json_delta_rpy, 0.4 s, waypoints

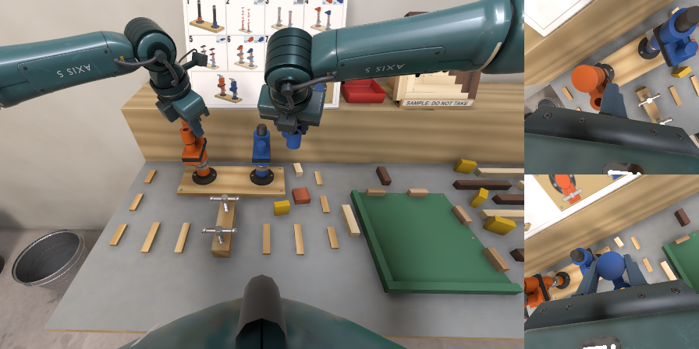R 537 -68 238, 57 -15 -81, -26 -97 -1, 43. L 565 153 210, 30 -9 -95, -68 -72 -15, 0. Base. Head 0 44. Camera 113 -2 500, 72 0 -70, 0 -100 0

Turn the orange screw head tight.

{"right": {"position": {"x": -2.0, "y": 3.0, "z": 3.0}, "rotation": {"roll": -0.1, "pitch": 0.0, "yaw": 0.0}, "grip": 0.31}, "left": {"position": {"x": -2.0, "y": 7.4, "z": 0.1}, "rotation": {"roll": 0.6, "pitch": 0.4, "yaw": 0.6}}, "base": {"forward": 0.0, "left": 0.1, "turn_left": 0.0}}
